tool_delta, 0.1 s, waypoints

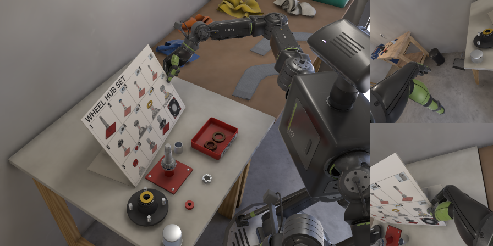R -63 857 1050, -20 50 -84, -73 50 47, 0, tips 14 44 123, 16 54 126, 6 45 63, -11 42 56, -22 42 51. L 98 764 271, 0 100 0, 99 0 16, 96, tips 15 12 123, 21 -106 124, 4 -106 125, -13 -107 122, -28 -104 102. Base. Camera 989, 0 72 69, 100 0 0

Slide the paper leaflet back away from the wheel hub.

R489500485506496497500t508539473i512451464m500500500r500500500l501499501 L500499500 B500500500
